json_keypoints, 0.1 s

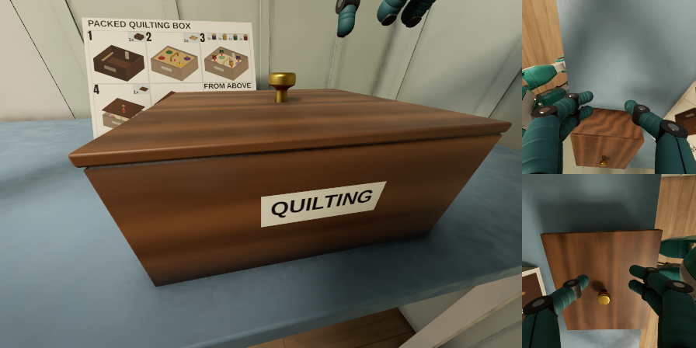R 337 -230 207, 2 3 -100, -97 23 -1, 56, tips 0 -37 145, 12 36 146, -12 36 146. L 434 186 190, -5 -26 -96, 99 -16 0, 44, tips 0 31 146, 12 -30 147, -12 -30 147. Base. Head -25 32. Camera 181 -39 161, 77 -37 -52, -43 -90 0
{"right": {"points": [335.2, -233.6, 326.7, 374.1, -238.5, 207.1, 300.0, -221.2, 206.5], "thumb": [0.0, -37.1, 145.0], "index": [11.5, 36.5, 146.2], "middle": [-11.5, 35.6, 146.4]}, "left": {"points": [439.5, 217.4, 306.0, 465.4, 181.1, 190.1, 402.2, 191.6, 190.4], "thumb": [0.0, 31.0, 145.9], "index": [11.5, -30.1, 146.6], "middle": [-11.5, -30.2, 146.7]}, "base": [0.0, 0.0, 0.000], "head": [-0.443, 0.551]}

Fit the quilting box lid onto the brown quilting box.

{"right": {"points": [313.8, -277.0, 329.7, 352.0, -282.4, 210.0, 278.2, -265.1, 209.6], "thumb": [0.0, -36.9, 145.0], "index": [11.5, 36.0, 146.2], "middle": [-11.5, 36.0, 146.3]}, "left": {"points": [439.3, 217.5, 306.0, 465.2, 181.3, 190.1, 402.3, 191.8, 190.4], "thumb": [0.0, 31.0, 145.7], "index": [11.5, -29.7, 146.5], "middle": [-11.5, -30.3, 146.8]}, "base": [0.0, 0.1, 0.000], "head": [-0.441, 0.551]}
